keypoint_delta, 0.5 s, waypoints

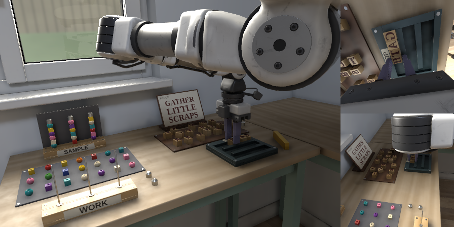R 184 308 748, 0 100 0, 43 0 -90, 30. Base. Camera 336, -2 27 96, 100 6 0

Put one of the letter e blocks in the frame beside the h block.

R490470560498500504502500496 B499500500
